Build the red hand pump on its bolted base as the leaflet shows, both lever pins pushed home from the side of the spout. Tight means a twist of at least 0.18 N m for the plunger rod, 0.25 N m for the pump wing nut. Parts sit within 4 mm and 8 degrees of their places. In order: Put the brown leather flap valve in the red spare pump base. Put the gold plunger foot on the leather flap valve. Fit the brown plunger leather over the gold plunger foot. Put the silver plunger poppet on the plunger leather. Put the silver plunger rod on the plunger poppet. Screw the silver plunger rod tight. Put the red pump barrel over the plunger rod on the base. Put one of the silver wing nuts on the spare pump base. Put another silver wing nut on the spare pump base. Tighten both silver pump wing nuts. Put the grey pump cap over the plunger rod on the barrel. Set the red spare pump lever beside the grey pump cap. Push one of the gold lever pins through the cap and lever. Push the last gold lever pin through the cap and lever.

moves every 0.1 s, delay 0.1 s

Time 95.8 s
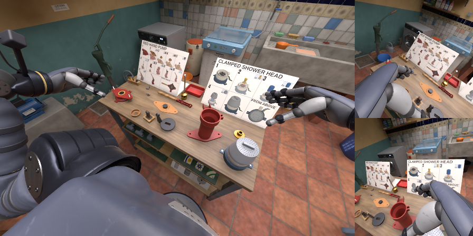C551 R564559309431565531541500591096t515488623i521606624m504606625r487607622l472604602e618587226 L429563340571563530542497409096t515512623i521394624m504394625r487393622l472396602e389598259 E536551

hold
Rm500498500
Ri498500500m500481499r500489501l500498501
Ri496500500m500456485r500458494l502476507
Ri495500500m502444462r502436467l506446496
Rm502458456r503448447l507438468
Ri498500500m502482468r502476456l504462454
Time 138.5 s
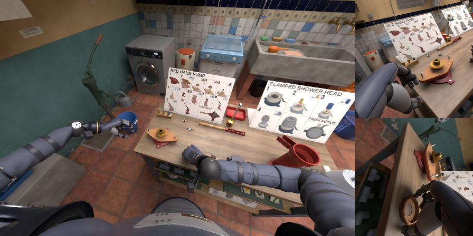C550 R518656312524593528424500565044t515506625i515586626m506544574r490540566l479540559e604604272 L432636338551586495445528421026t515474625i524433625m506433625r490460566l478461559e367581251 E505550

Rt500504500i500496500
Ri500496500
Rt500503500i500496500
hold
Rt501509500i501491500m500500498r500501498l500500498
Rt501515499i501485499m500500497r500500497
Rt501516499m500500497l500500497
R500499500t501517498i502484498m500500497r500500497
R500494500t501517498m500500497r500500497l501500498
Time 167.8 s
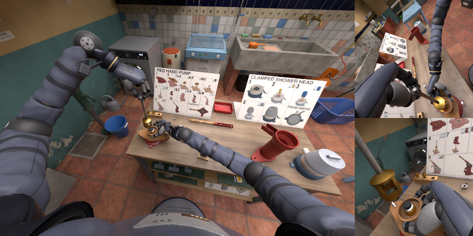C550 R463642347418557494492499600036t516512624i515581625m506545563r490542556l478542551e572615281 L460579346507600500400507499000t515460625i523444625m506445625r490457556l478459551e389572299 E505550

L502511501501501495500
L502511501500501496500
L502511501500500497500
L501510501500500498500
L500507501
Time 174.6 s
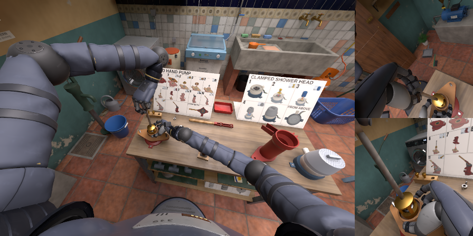C549 R463642347418557494492500600036t514512624i515581625m506545562r490543556l478542551e572614282 L461595345500600500560500580016t516469625i524438625m506438625r490458557l478459552e420531317 E505550

L500492501500451499500t500501500l501501503e483501495
L500493500500447500500i499499500r500502503l500500502e477500492
L500495500500445500500m501500500r500502504l500500502e468504488
L500496501500445500500e463504484
L500498501500445499500r500500502e459502479
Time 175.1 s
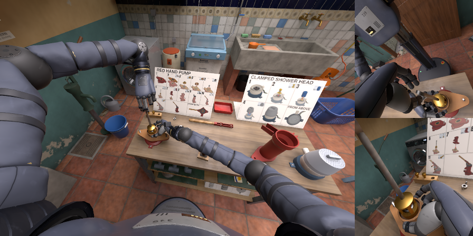C550 R463642347418557494492500600037t514512624i515581625m506545562r490543556l478542551e572614282 L462591346499600500462499593021t515472624i523435625m506435625r490461564l478461557e406533312 E505550

L501498501500445499500r500499501l500500502
L500499501500445499500r500499501e459496471
L500501501500445499500
L500502501501445500500l501500501e466489466
L500503501501446500500
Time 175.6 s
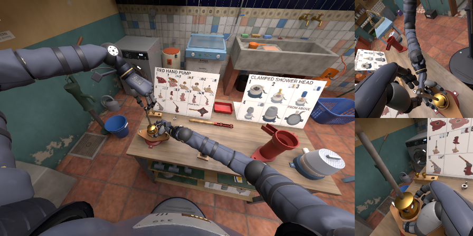C550 R463642347418557493492500600037t514512624i515581625m506545562r490543556l478542551e573614282 L462591346499600499404499526021t515471624i523435625m507435625r490460566l478461559e390532301 E505550

L500503501501451499500e481482472
L500504500501457499500
L500505500501462499500t500495500i500505500m500505500
L501505501501468500500e509468491
L500505501500473500500t500495500i500505500m500505500e517464495
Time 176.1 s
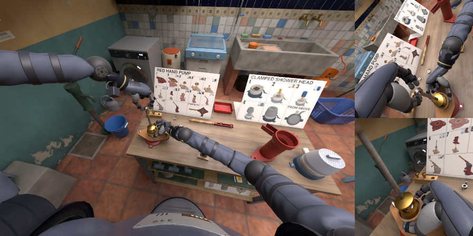C549 R463642347418557494492500600037t514512624i515581625m506545562r490543556l478542551e573614282 L462594347500600500415500447017t515469624i523437625m507437625r490460566l479461560e382521288 E505550

L500505500500474500500t500496500i500505500m500505500e515473498
L500505500500476500500t500496500i500505500m500505500e507489500
L500503500500485500500t500495500i500505500m500505500e501501502
L500501501500495500500t500495500i500505500m500505500
L500500501500501500500t499500500i500506500m500505500e495507500
